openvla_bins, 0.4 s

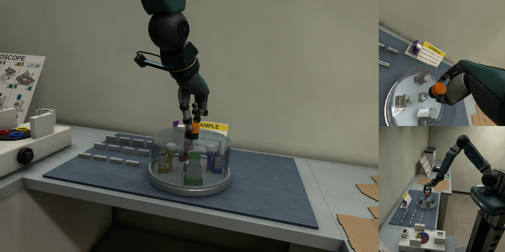R 6 -4 660, -7 96 26, 62 -16 77, 14, tips 4 27 124, 19 66 126, 7 44 70. Base. Camera 313, 7 -96 -26

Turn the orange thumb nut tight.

128 128 128 128 128 128 59 127 114 130 126 142 130 128 128 128 128 128 128
